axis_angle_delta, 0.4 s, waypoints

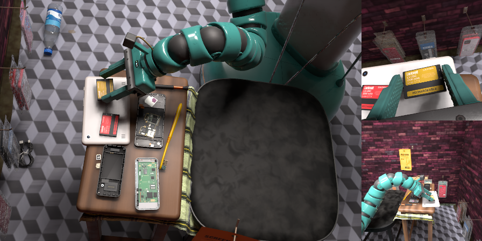R 710 -63 557, 68 -38 -63, -49 -87 0, 58. Camera 1012 420 1455, -38 -30 -87, -78 61 13

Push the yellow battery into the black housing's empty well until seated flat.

position: 6.8 13.1 0.3; rotation: -0.14 -0.69 -0.71 13.8; gripper: 5.5
